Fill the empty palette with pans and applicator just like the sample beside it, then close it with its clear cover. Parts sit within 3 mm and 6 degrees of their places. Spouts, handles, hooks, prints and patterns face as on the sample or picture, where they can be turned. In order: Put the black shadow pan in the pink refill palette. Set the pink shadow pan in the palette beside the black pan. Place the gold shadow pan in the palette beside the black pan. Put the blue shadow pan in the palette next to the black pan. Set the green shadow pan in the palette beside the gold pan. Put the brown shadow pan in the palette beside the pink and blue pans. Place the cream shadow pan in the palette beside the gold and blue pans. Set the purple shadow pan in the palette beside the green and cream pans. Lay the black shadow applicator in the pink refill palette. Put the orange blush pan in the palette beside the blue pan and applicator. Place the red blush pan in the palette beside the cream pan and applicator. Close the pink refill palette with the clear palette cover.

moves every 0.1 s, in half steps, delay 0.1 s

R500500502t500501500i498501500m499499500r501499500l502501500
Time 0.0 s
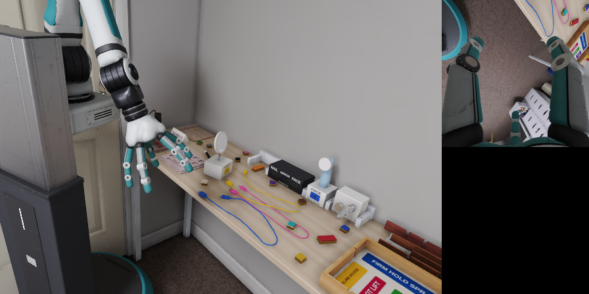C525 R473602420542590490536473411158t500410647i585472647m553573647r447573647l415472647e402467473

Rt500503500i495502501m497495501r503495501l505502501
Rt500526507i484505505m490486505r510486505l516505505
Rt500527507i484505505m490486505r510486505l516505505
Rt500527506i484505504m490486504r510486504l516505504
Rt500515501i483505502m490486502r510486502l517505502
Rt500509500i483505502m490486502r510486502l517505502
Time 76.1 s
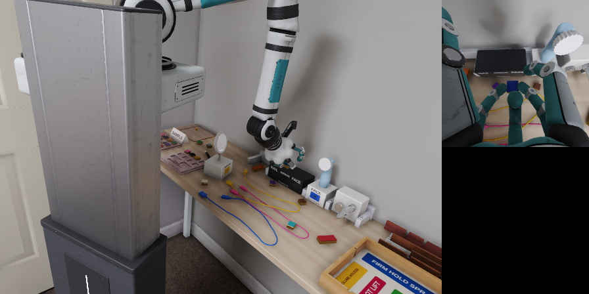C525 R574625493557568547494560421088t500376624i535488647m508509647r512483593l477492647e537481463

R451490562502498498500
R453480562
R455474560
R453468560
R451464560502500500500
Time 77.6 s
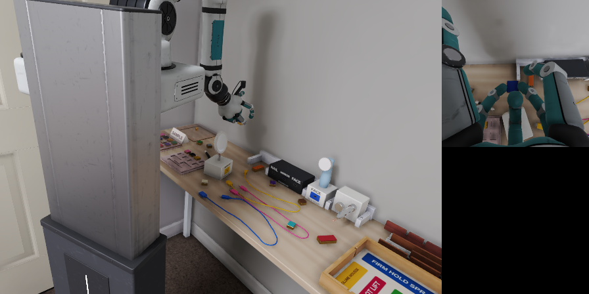C525 R532605542556566550495563422088t500376624i535488647m508509647r512483593l477492647e491462497

R426502538
R423514532
R422524526502498502500
R419538517
R420550511
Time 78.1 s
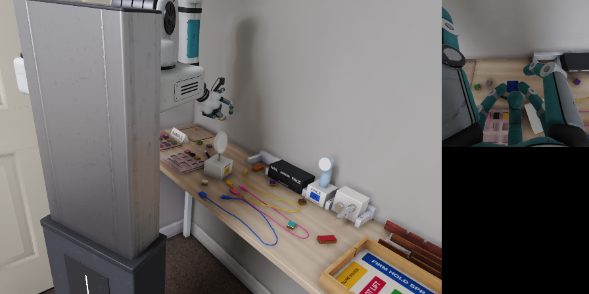C525 R511607552556566551495563423088t500376624i535488647m508509647r512483593l477492647e474465504

R419562501
R422572491
R429578484502500500500
R436582479
R445584476
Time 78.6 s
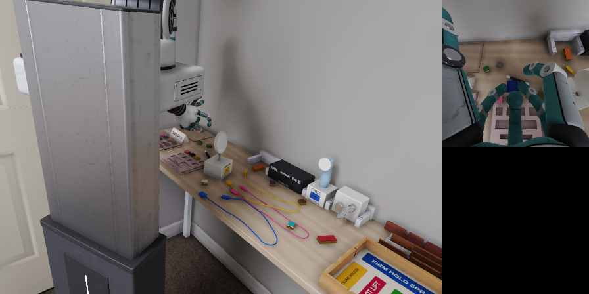C525 R490625553555566551495564423088t500376624i535488647m508509647r512483593l477492647e456482513

R451582477
R462574481500498500500
R476564485
R487548488
R495530493
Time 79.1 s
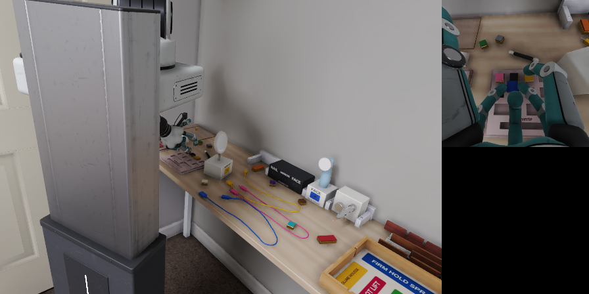C525 R478646548555565552496564423088t500376624i535488647m508509647r512483593l477492647e444503516

R499514496
R500506498
hold
hold
hold
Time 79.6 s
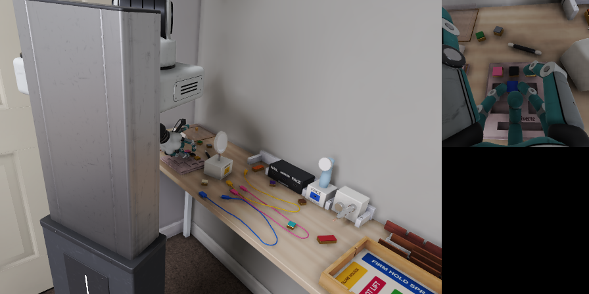C525 R477651548555566552496564423088t500376624i535488647m508509647r512483593l477492647e443508516

hold
hold
R503498494
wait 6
R500500498
R500502498
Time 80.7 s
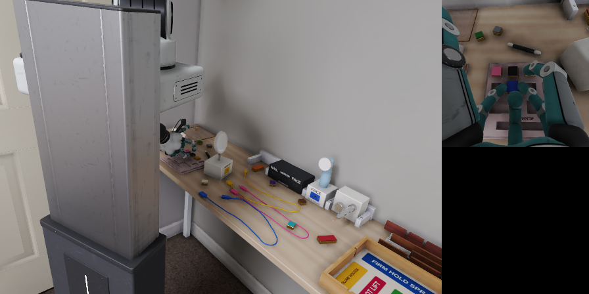C525 R477651547555566552496564423088t500376624i535488647m508509647r512483593l477492647e443508516

R501504496
R501504496
R500504498
R500504498
hold
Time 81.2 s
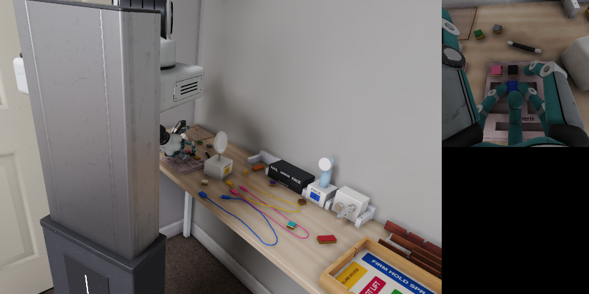C525 R477652547555566552496564423088t500376624i535488647m508509647r512483593l477492647e443509516

hold
hold
Rm504506500l493498500
hold
Rm504506500l493498499
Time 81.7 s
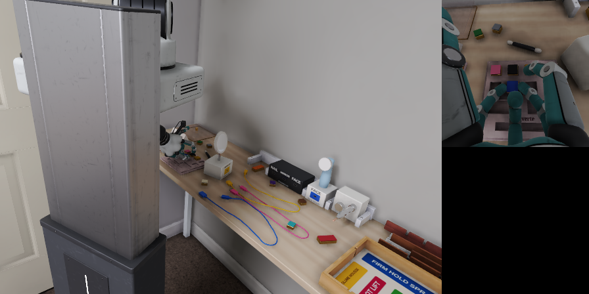C525 R477652547555566552496564423089t500376624i535488647m509511647r512483593l475491647e443510516

Rl496499500
Rm500501500l499500500
Rl501500500
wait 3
R502494498
R502486498
R500476498
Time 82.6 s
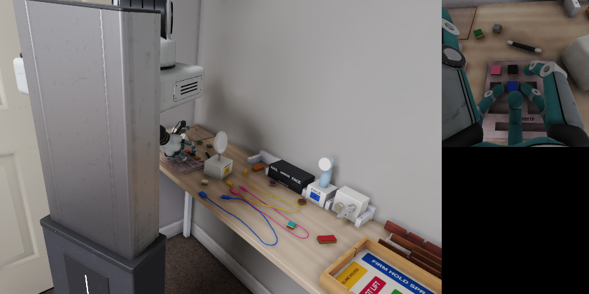C525 R477652547555566552496564423093t500376624i535488647m511515647r512483593l471490647e443509516

R501466496
R501456496
R501454496
R500468498
R500484500
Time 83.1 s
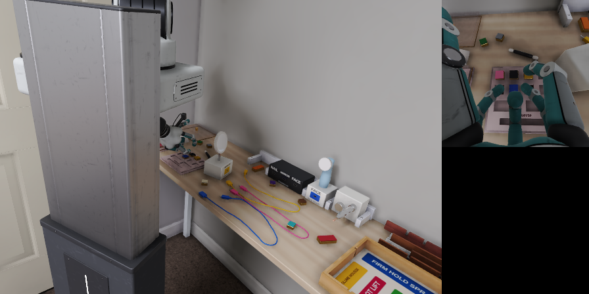C525 R477643547555566552496564423093t500376624i535488647m511515647r512483593l471490647e443500516

R502494498
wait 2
R500498498
hold
B501503500
B502505500
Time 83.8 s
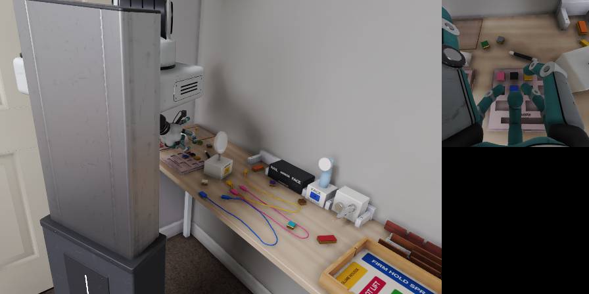C525 R477641547555566552496564423093t500376624i535488647m511515647r512483593l471490647e443498516

hold
B501502500
hold
B501502500
B501503500
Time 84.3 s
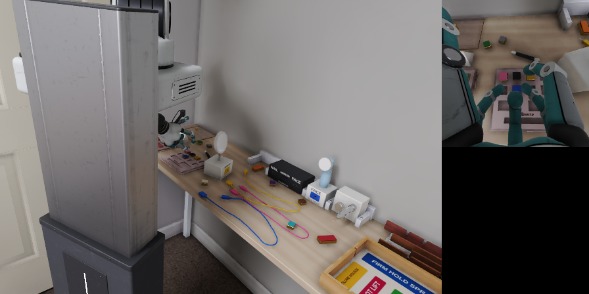C525 R476641548555566552496564423093t500376624i535488647m511515647r512483593l471490647e442498517

B502504500
B502505500
B502506500
B503506500
B503507500
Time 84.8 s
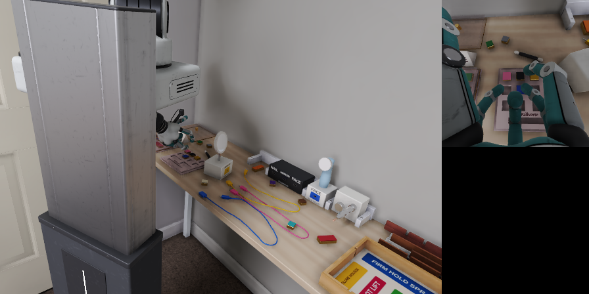C525 R474641551555566552496564423093t500376624i535488647m511515647r512483593l471490647e440498519

B503508500
B503509500
B504509500
B504509500
B504509500
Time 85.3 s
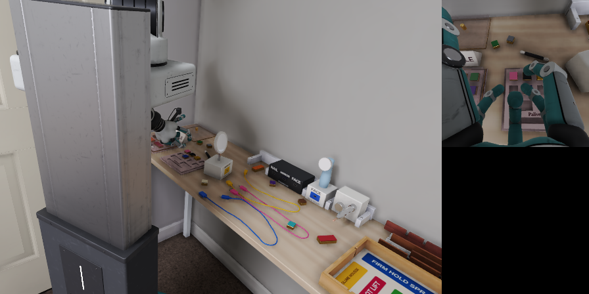C525 R471641554555566552496564423093t500376624i535488647m511515647r512483593l471490647e437498522

B504510500
B504510500
B504510500
B504510500
B504510500
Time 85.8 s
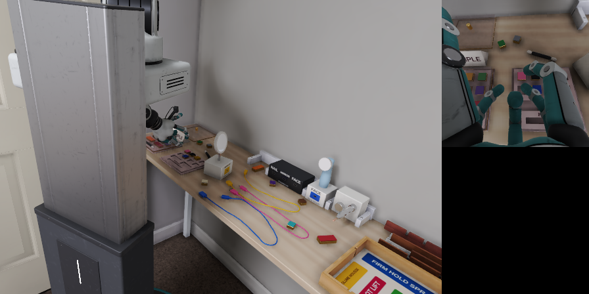C525 R467641559555566552496564423093t500376624i535488647m511515647r512483593l471490647e433498526

B504509500
B504509500
B504509500
B504508500
B503507500
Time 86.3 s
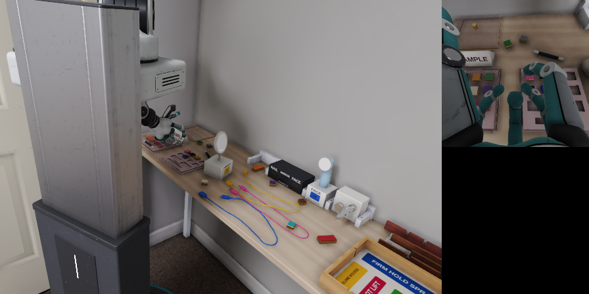C525 R464641563555566552496564423093t500376624i535488647m511515647r512483593l471490647e430498531

B503507500
B503507500
B502506500
B502504500
B501503500
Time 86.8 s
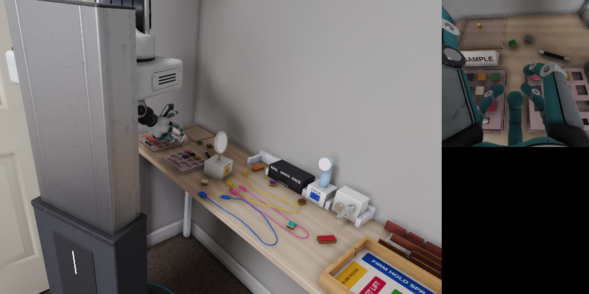C525 R462641566555566552496564423093t500376624i535488647m511515647r512483593l471490647e427498534

B501502500
B501502500
hold
hold
hold
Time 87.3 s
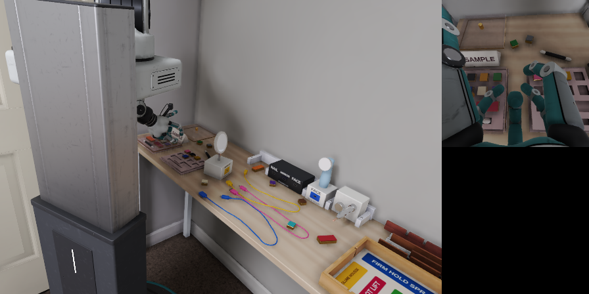C525 R461641567555566552496564423093t500376624i535488647m511515647r512483593l471490647e427498535

B500501500
B500502500
B501502500
B501503500
B501503500
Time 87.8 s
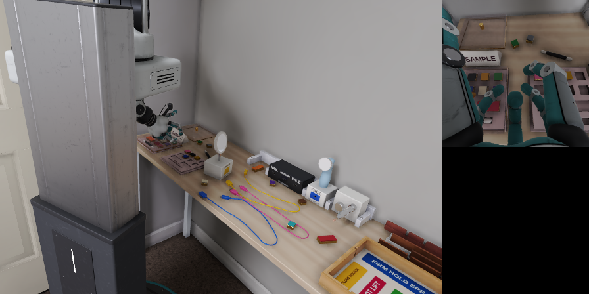C525 R460641567555566552496564423093t500376624i535488647m511515647r512483593l471490647e426498535

B501503500
B502503500
B502504500
B502504500
B502505500
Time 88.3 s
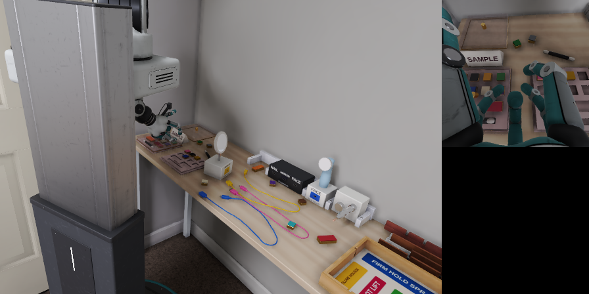C525 R459641569555566552496564423093t500376624i535488647m511515647r512483593l471490647e425498537

B502505500
B502505500
B502505500
B502505500
B502505500
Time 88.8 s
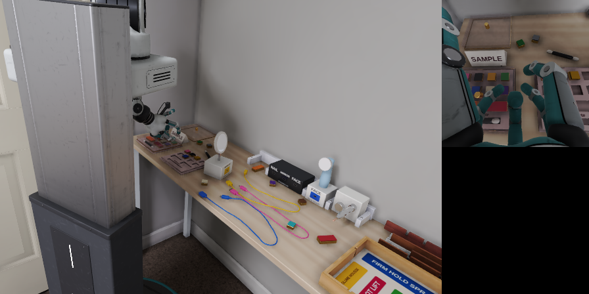C525 R457641571555566552496564423093t500376624i535488647m511515647r512483593l471490647e423498539

B502505500
B502505500
B502505500
B502504500
B502504500
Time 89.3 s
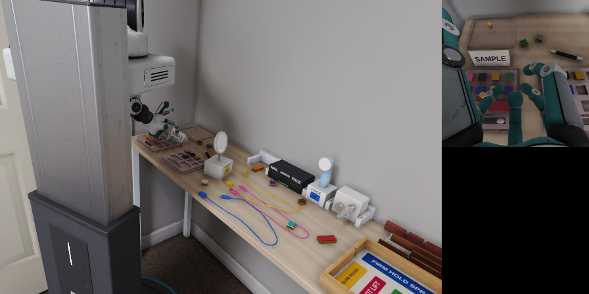C525 R455641573555566552496564423093t500376624i535488647m511515647r512483593l471490647e421498541

B502504500
B502504500
B501504500
B501503500
B501503500
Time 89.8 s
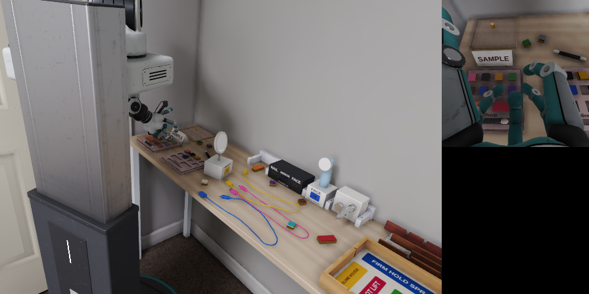C525 R454641575555566552496564423093t500376624i535488647m511515647r512483593l471490647e420498543

B501502500
B501502500
hold
B501501500
hold
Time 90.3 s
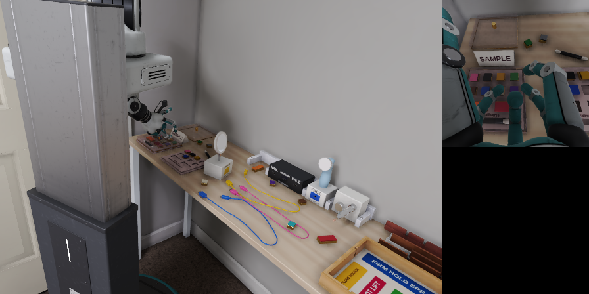C525 R453641576555566552496564423093t500376624i535488647m511515647r512483593l471490647e419498544

hold
hold
R506494499500498500500
R512492502500496502500
R523492507497492504500
R535492513497490504500
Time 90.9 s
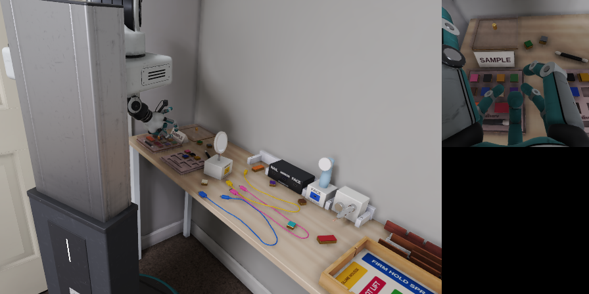C525 R454641576554566552497564423093t500376624i535488647m511515647r512483593l471490647e421497544

R544494516495486503500
R550496519495484505500
R552498521495484505500
R552500519495484505500
R554500520495482505500
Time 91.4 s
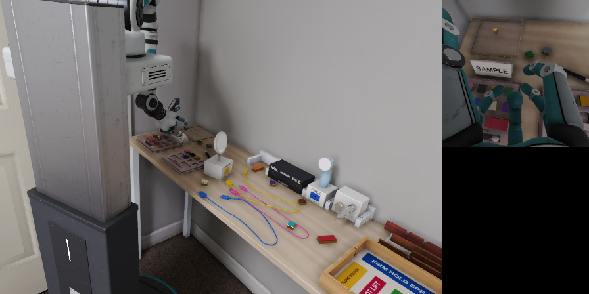C525 R466640581545570555504560420093t500376624i535488647m511515647r512483593l471490647e438494545

R556502522493482505500
R557504524493482505500
R559508526493480507500
R558512522493482507500
R552514519495484503500
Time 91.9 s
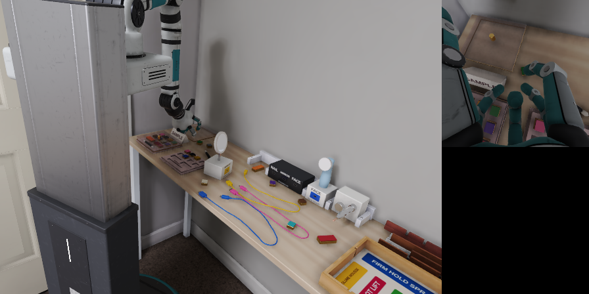C525 R480642588531576557515556418093t500376624i535488647m511515647r512483593l471490647e458493542

R539516513496488501500
R525516508498492502500
R512510504500496502500
R504504501500498502500
hold
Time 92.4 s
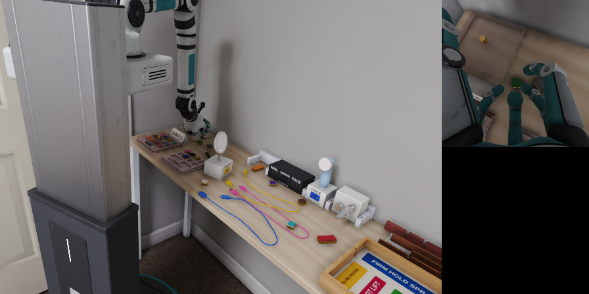C525 R489646592524578557522553418093t500376624i535488647m511515647r512483593l471490647e468497540

hold
hold
Rt500523518i494502500m503505500l508503500
Rt500528520
Rt500527518
Rt500530513
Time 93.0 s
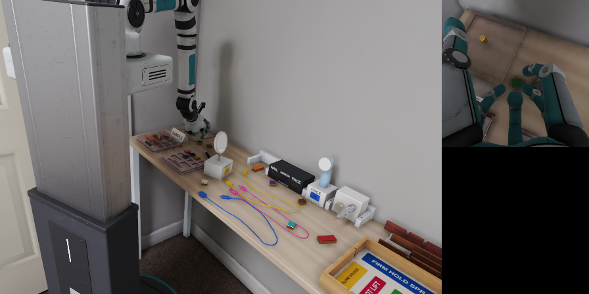C525 R489646592523579557522553418083t500393638i532490647m513517646r512483593l476492647e468497540

Rt500531510
Rt500531507
Rt500532503
Rt500529500
Rt500524497
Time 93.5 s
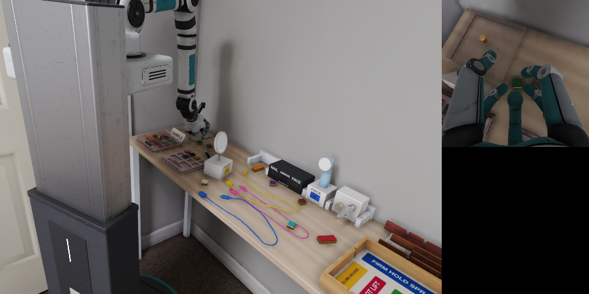C525 R489646592523579557522553418055t500439653i529490647m514520647r512483593l479493647e468497540

Rt500517496
Rt500512495
Rt500508496
R500500498
R502510500
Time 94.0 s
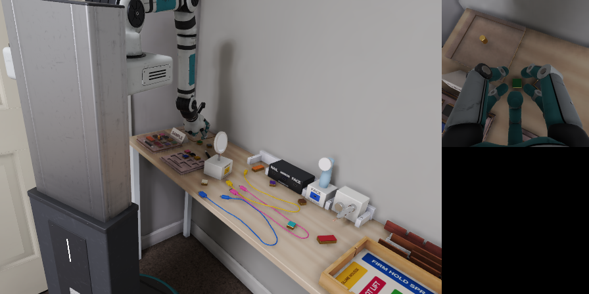C525 R489646592523579557522553418035t500468648i529490647m514520647r512483593l479493647e468497540

R504520503
R504528503
R504528503
R502522498
R500514498
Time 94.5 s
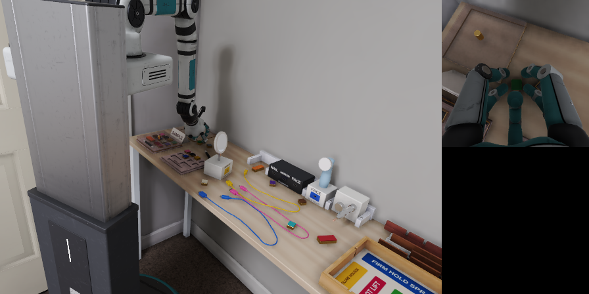C525 R490652593523579557522553418034t500470647i529490647m514520647r512483593l479493647e468503540

R500506498
hold
hold
Rm498497500l506502500
hold
hold
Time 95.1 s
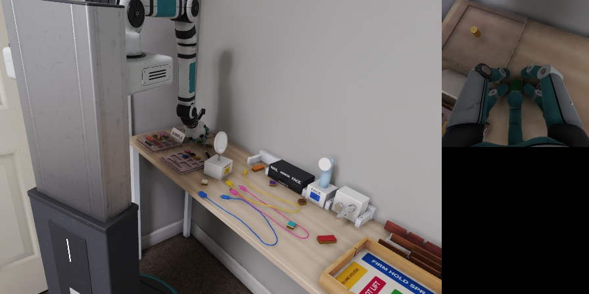C525 R490654593523579557522553418034t500470647i529490647m514519647r512483593l480493647e469505540

hold
hold
Rm498498500l502501499
Rm497497499l503502498
Rm497496499
Rm496496498l504503497
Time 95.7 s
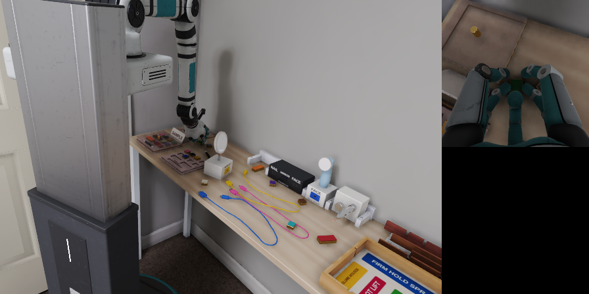C525 R490654593523579557522553418032t500470647i529490647m512517647r512483593l484495647e469505540

Rm496496497
hold
Rm496497496
hold
R501492492
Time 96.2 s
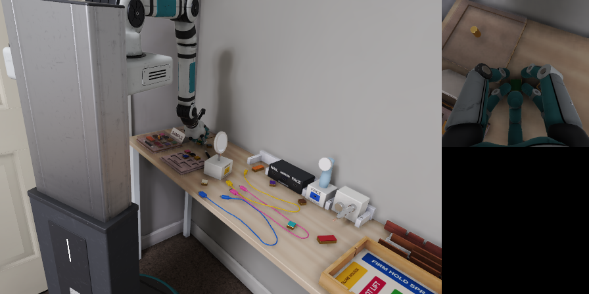C525 R490654593523579557522553418031t500470647i529490647m512516646r512483593l484495646e469505540

R502484482500502498500
R505476460500508498500
R507472436498516500500
R510472415498520500500
R511476403500522498500
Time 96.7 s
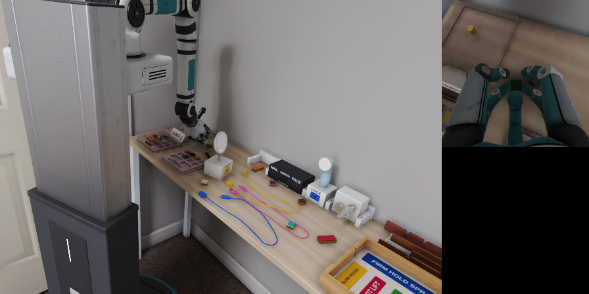C525 R490650585527579555517552417032t500470647i529490647m512516646r512483593l484495646e469500540

R510482394500524498500
R510488394498526498500
R512492397498526498500
R512496399498524498500
R511504407498522498500
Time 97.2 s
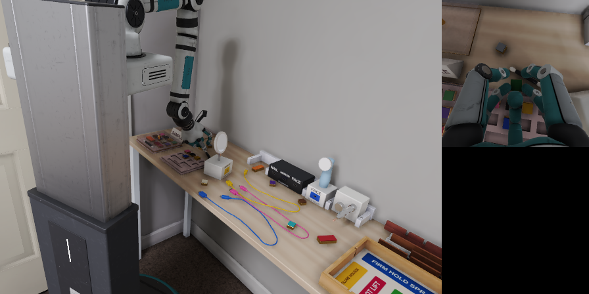C525 R493646558540579547499552414032t500470647i529490647m512516646r512483593l484495646e473495537

R507512420498518498500
R505518446498514500500
R504518470
R502512486
R501506494500502498500
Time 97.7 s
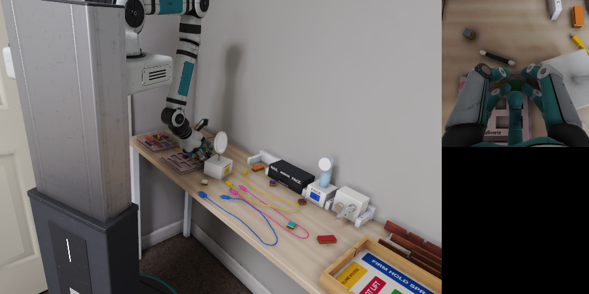C525 R496649541546579540487551415032t500470647i529490647m512516646r512483593l484495646e477501536

hold
hold
hold
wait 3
R500502498502496502500
R500504498503494505500
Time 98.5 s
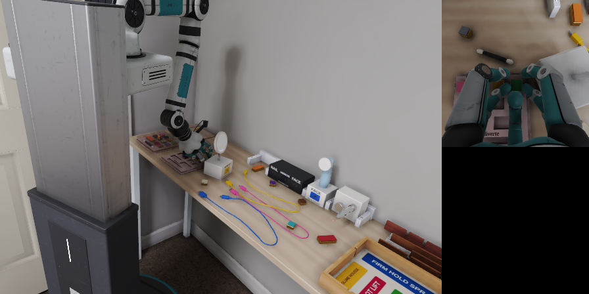C525 R496650540548579540487551415032t500470647i529490647m512516646r512483593l484495646e477502536

R501506496503494505500
R500506498504496503500
R502506498504496503500
R502504498
hold
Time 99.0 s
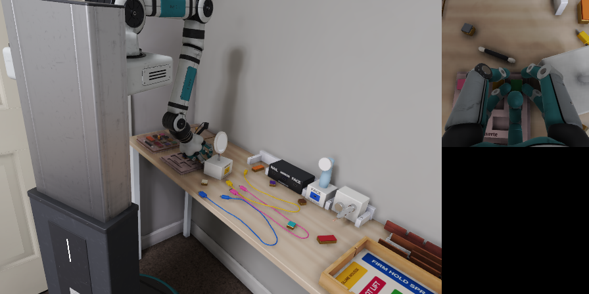C525 R496652540543579544490553416032t500470647i529490647m512516646r512483593l484495646e481504534

R498500498
hold
hold
hold
Rm502503500l493498500
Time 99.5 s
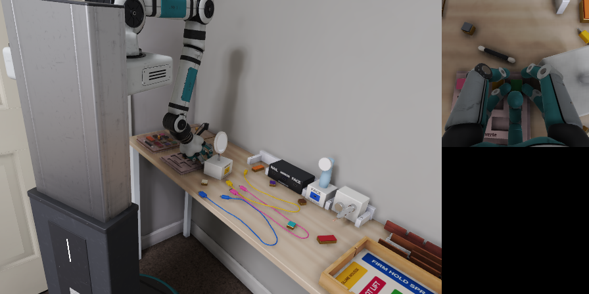C525 R496653540543579544490553416032t500470647i529490647m512516646r512483593l484495646e482505534

Rm503504500
Rm504505500l493498500
Rm502502500l493497500
Rm500499500l493498501
Rm498497500l494499503
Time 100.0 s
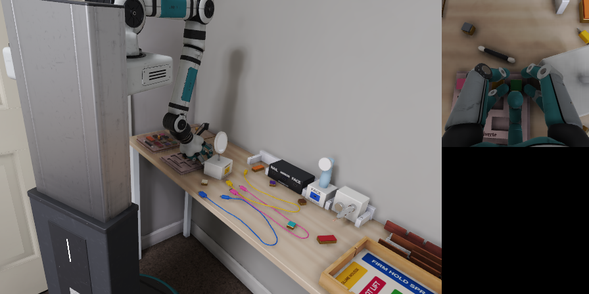C525 R496652540543579544490553416035t500470647i529490647m515520645r512483593l480493644e482505534

Rl498501503
Rl503503501
Rl506505500
Rl506505500
Rm500501500l503503501
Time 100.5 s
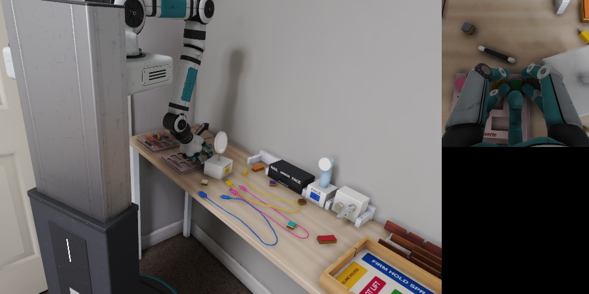C525 R496653540543579544490553416033t500470647i529490647m513517645r512483593l482495646e482505534

Rl499499501
Rl495496500
R502490498l495494500
R502482498m500500501l495496500
R502476502500498500500l499499500
R503472508500498502500l501502500
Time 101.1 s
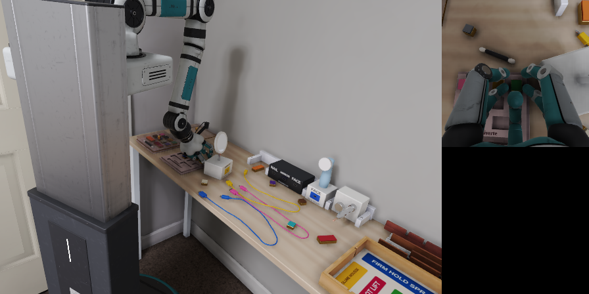C525 R496651540543579544490553416033t500470647i529490647m513518645r512483593l480492646e482503534

R507458521497496506500
R511446534495494507500
R514440542495492507500
R516438543493492507500
R519436541493492509500
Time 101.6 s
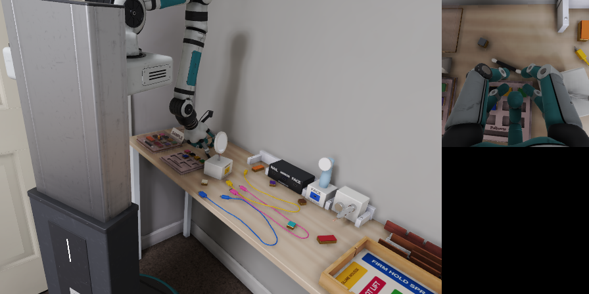C525 R498639547537582544491550414033t500470647i529490647m513518646r512483593l481494646e481487531

R521432537493492509500
R526428532495492507500
R529424524495492507500
R535422511495492505500
R541420498497492504500
